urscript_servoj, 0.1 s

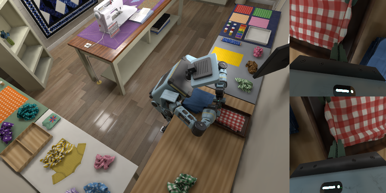R joints 124 31 -108 118 -117 60 9, 488 -53 42, 35 24 -91, 94 -9 34, 3. L joints 110 35 -93 117 61 -70 -6, 494 68 39, 33 -25 -91, -94 0 -34, 3. Torso joints 373. Base. Camera 328 -1019 1576, -33 46 -82, 87 48 -8
servoj([2.1592, 0.5339, -1.8879, 2.0566, -2.0446, 1.0502, 0.1518]) # right
rq_move(247) # right
servoj([1.9133, 0.6143, -1.6146, 2.0435, 1.0596, -1.2193, -0.1080]) # left
rq_move(247) # left
set_torso([0.373])
set_base([0.000, 0.000, 0.0000])

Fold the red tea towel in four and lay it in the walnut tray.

servoj([2.1576, 0.5321, -1.8902, 2.0585, -2.0546, 1.0528, 0.1579]) # right
rq_move(254) # right
servoj([1.9126, 0.6142, -1.6161, 2.0437, 1.0540, -1.2195, -0.1072]) # left
rq_move(255) # left
set_base([0.000, 0.000, -0.0001])
